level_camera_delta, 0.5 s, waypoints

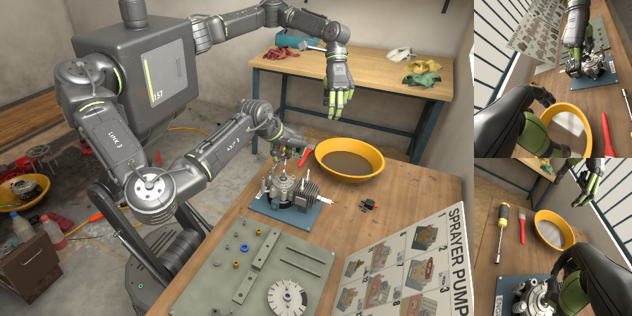R 131 524 684, 5 100 3, 88 -6 48, 0, tips 17 35 106, 19 55 108, 6 45 62, -10 43 56, -22 42 51. L 280 447 848, 0 100 -1, 0 1 100, 77, tips 15 -1 124, 24 -92 125, 6 -93 125, -10 -41 66, -21 -39 60. Base. Camera 1476, -1 60 80, 100 2 0

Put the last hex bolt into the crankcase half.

R503529510501506500501t501504498i501496498m500500500r500500500l501499501 L499499499500500500501t500500500i500499501m500500500r500500500l500500500 B501500500
